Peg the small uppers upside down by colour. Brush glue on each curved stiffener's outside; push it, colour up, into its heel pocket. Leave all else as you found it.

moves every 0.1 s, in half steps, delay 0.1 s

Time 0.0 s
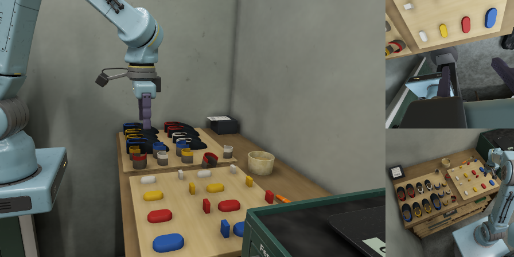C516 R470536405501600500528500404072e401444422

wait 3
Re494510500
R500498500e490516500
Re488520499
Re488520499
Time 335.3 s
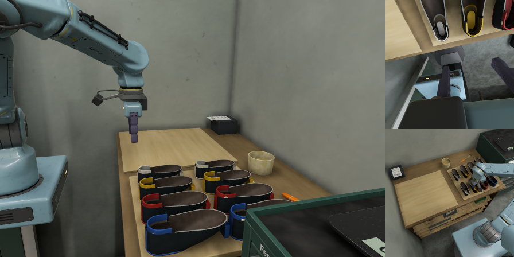C516 R458552429500600500527500404072e412477366

hold
hold
hold
hold
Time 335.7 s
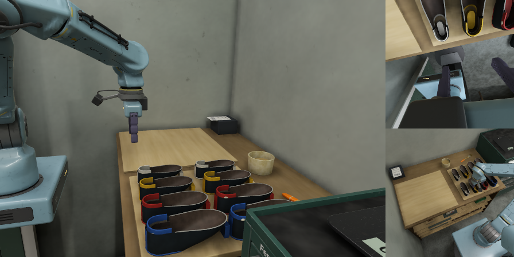C516 R458552429500600500527500404072e412477366

hold
hold
hold
hold
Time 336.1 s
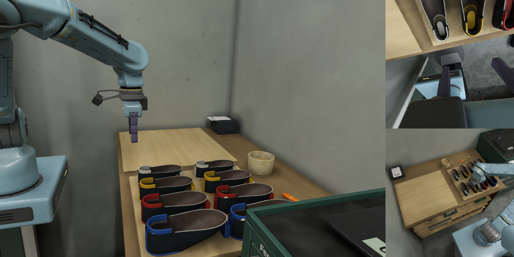C516 R458552429500600500527500404072e412477366

hold
hold
hold
hold
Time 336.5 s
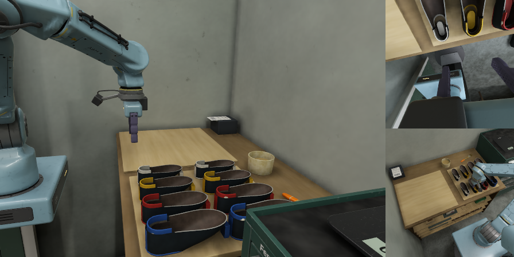C516 R458552429500600500527500404072e412477366

hold
hold
hold
hold
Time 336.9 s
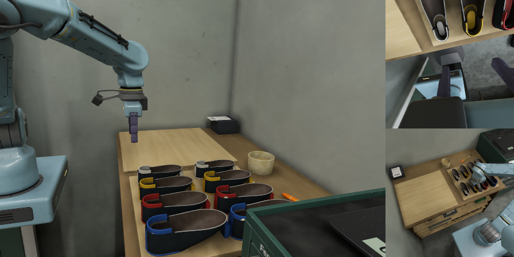C516 R458552429500600500527500404072e412477366

hold
hold
hold
hold
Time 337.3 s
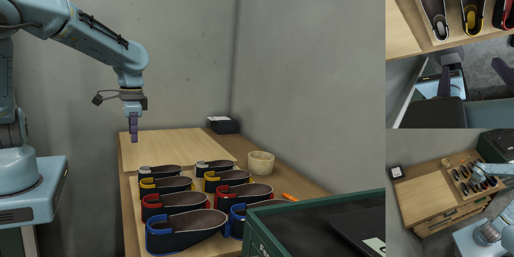C516 R458552429500600500527500404072e412477366

hold
hold
hold
hold
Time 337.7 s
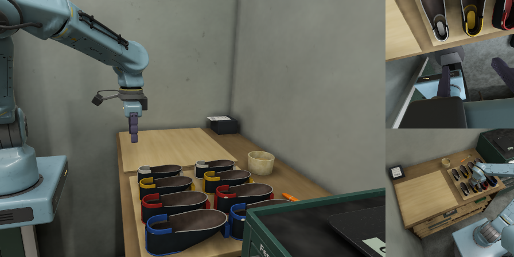C516 R458552429500600500527500404072e412477366

hold
hold
hold
hold
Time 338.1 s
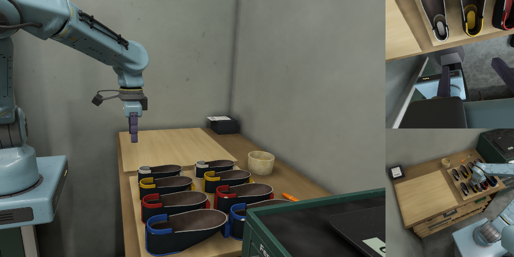C516 R458552429500600500527500404072e412477366

hold
hold
hold
hold
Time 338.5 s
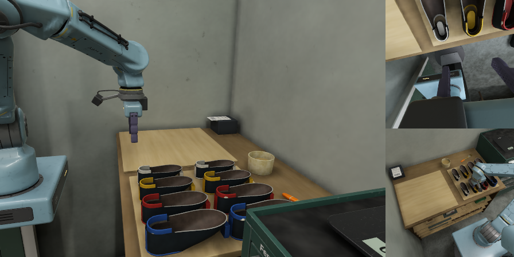C516 R458552429500600500527500404072e412477366

hold
hold
hold
hold
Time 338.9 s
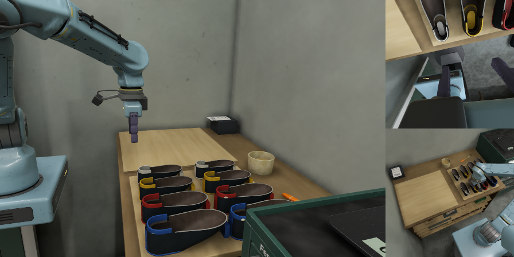C516 R458552429500600500527500404072e412477366

hold
hold
hold
hold
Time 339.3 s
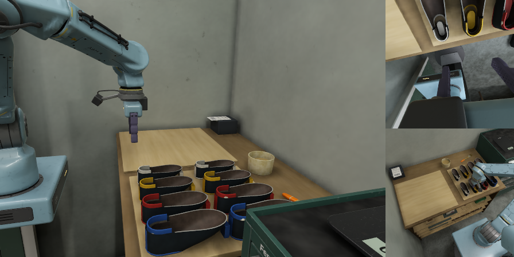C516 R458552429500600500527500404072e412477366

done
